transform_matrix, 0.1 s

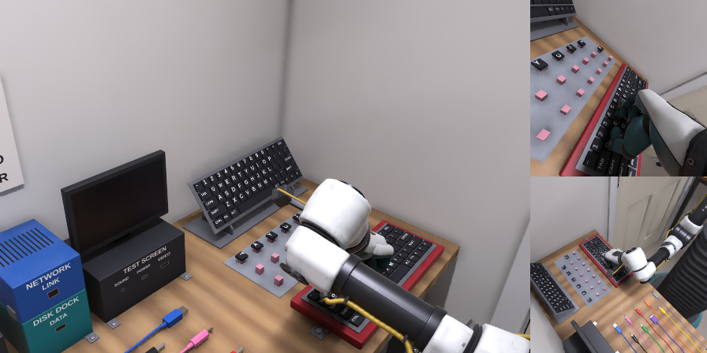R 410 -371 822, -1 0 -100, -9 -100 1, 11, tips 18 28 107, 18 64 109, 7 44 67, -10 41 59, -22 41 53. Base. Camera 202 226 1360, 47 -73 -49, -82 -56 5
matrix: 0.996 -0.094 -0.007 0.410 -0.094 -0.996 -0.005 -0.371 -0.006 0.005 -1.000 0.822; gripper: 0.011; thumb: 0.018 0.028 0.107; index: 0.018 0.064 0.109; middle: 0.007 0.044 0.067; ring: -0.010 0.041 0.059; little: -0.022 0.041 0.053
base: 0.000 0.000 0.000

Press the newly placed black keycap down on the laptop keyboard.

gripper: 0.014; thumb: 0.017 0.027 0.106; index: 0.017 0.067 0.108; middle: 0.007 0.044 0.072; ring: -0.010 0.041 0.063; little: -0.021 0.039 0.056
